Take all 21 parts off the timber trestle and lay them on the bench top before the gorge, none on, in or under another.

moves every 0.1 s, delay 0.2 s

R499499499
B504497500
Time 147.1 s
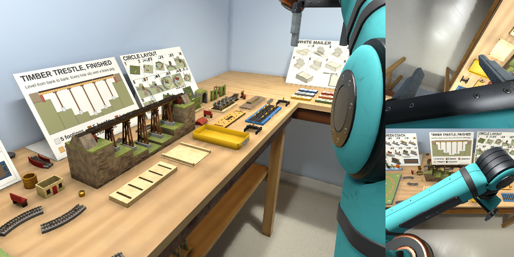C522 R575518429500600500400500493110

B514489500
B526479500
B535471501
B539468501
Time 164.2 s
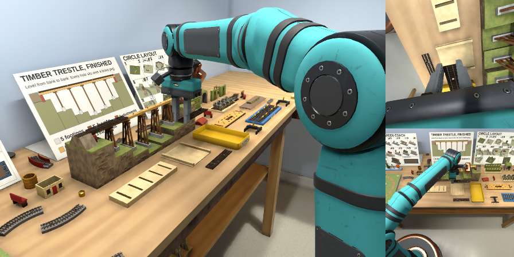C522 R493577450500600501415500553026

R513551481
R507552490
R503546496
R501536498
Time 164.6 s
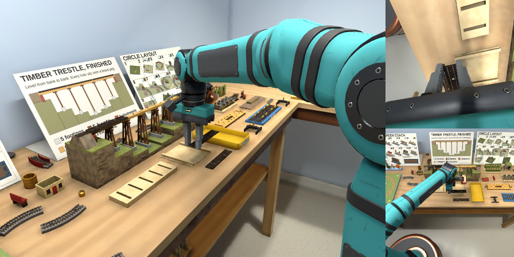C522 R500592438500600500415500553026

R501523499
R501514499
R501506499
hold
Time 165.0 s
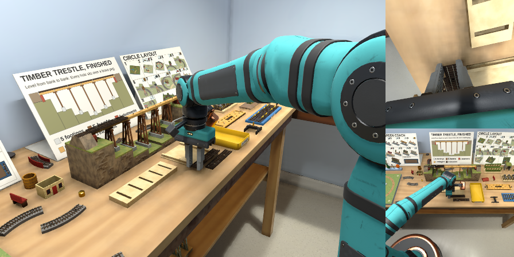C522 R501607438500600500415500553026

R500499499
hold
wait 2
R501499499500500500514
R501499499500500500509
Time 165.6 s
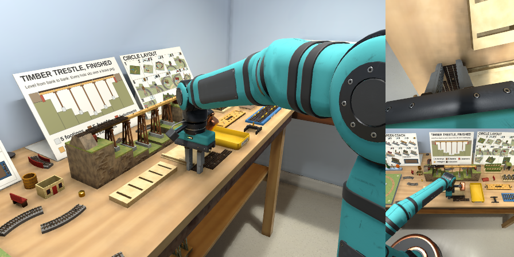C522 R501609438500600500415500553026

hold
hold
R500497500
R500490500
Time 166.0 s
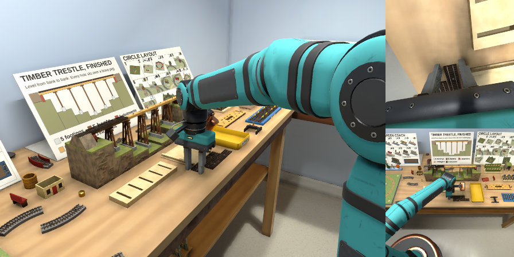C522 R501609438500600500415500553035

R500480500
R496464500
R490451502
R477447508
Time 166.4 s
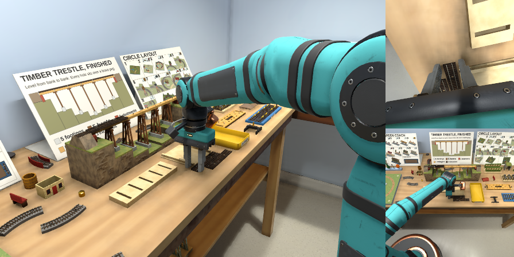C522 R501608438500600500415500553035

R466451512
R455458516500500500500
R450462518
R447466519
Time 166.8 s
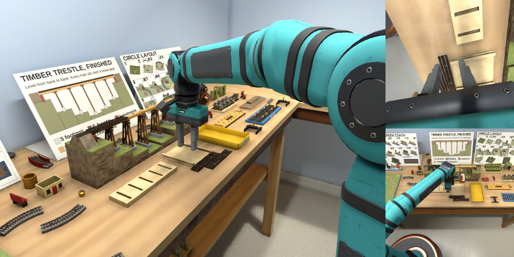C522 R494589440500600500415500553035

R445469519
R444471519
R444472520
R445475520
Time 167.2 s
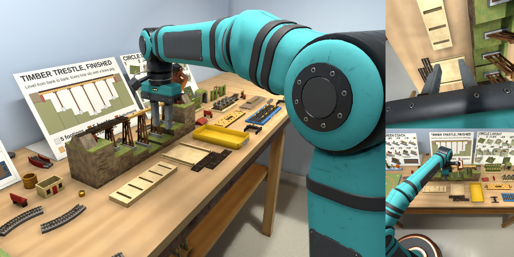C522 R475576447500600500415500553035

R449479518
R458488514
R470497510
R483511506
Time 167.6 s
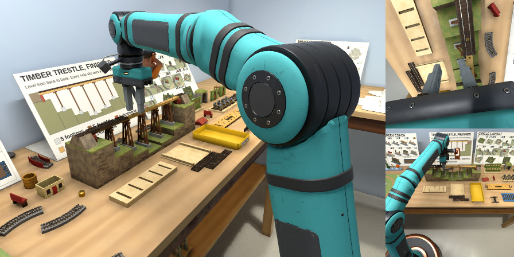C522 R454567454500600500415500553035

R494521502
R499522500
R501517499
R501508499
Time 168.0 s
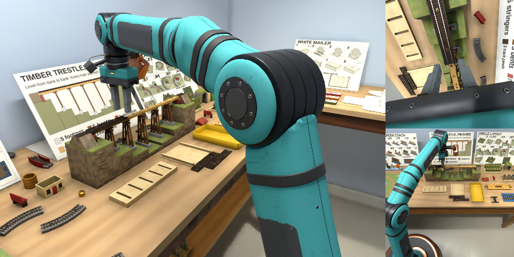C522 R446570457500600500415500553035

hold
hold
hold
hold
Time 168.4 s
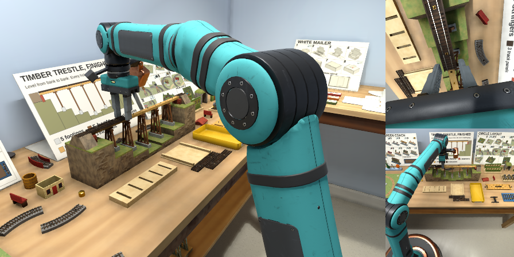C522 R446574457500600500415500553035

R501499499500500500486
hold
hold
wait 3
R501496499
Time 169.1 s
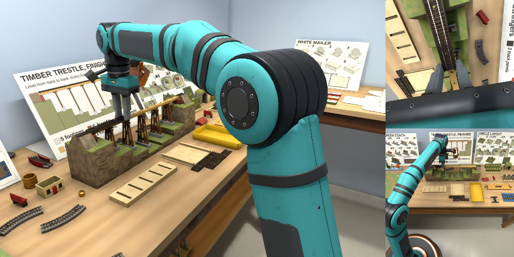C522 R446574457500600500415500553026

R501492499
R501489499
R501489499
R501491499
hold
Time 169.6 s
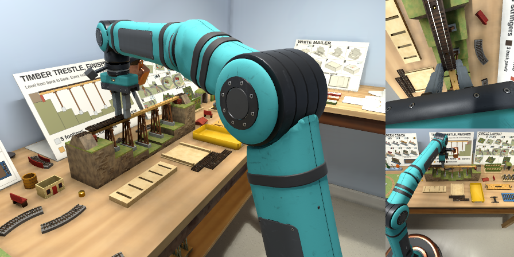C522 R446573457500600500415500553026

hold
hold
R503493499
R507488498
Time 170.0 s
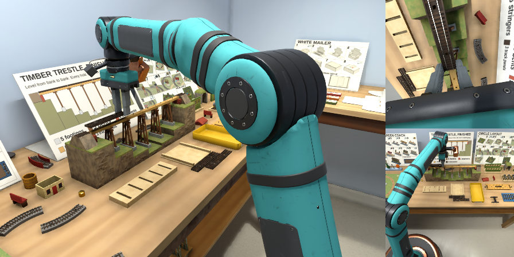C522 R446571457500600500415500553026

R521488495
R536494491
R547504489
R548514488
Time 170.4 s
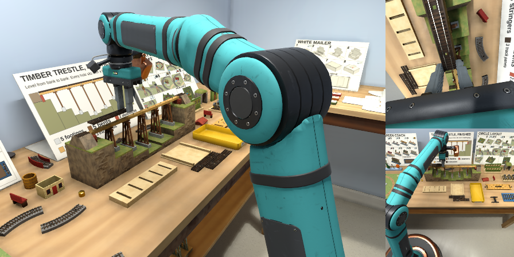C522 R450568456500600500415500553026

R541530490
R532543492
R523552495
R516555496
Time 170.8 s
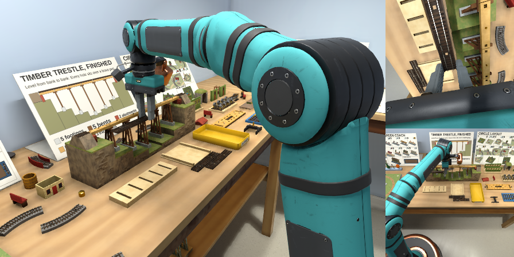C522 R466575453500600500415500553026

R510554497
R507551497
R504544498
R502535499
